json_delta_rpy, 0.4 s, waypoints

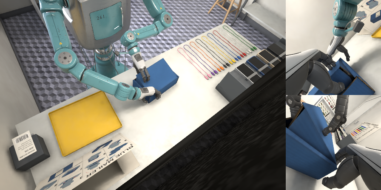R 628 -42 51, 21 25 -95, 25 92 30, 49, tips 15 15 125, 21 79 125, 4 78 125. L 508 -17 102, 38 1 -93, -92 10 -38, 51, tips 15 -14 124, 21 -80 125, 4 -81 125. Base. Camera 928 -397 890, -36 34 -87, 61 79 6

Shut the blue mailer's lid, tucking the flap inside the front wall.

{"right": {"position": {"x": -0.5, "y": -3.9, "z": 3.4}, "rotation": {"roll": 0.0, "pitch": -0.1, "yaw": 0.1}, "grip": 0.07, "thumb": {"thumb_x": 2.0, "thumb_y": 31.3, "thumb_z": -7.2}, "index": {"index_x": -0.2, "index_y": -20.9, "index_z": -3.8}, "middle": {"middle_x": 0.0, "middle_y": -13.4, "middle_z": -2.9}}, "left": {"position": {"x": -6.9, "y": 2.2, "z": -7.0}, "rotation": {"roll": -0.4, "pitch": 18.0, "yaw": -0.3}, "grip": 0.39, "thumb": {"thumb_x": -0.4, "thumb_y": -2.3, "thumb_z": -0.5}, "index": {"index_x": -0.2, "index_y": 3.6, "index_z": -0.2}, "middle": {"middle_x": 0.3, "middle_y": 3.3, "middle_z": -0.2}}, "base": {"forward": 0.0, "left": 0.1, "turn_left": 0.0}}
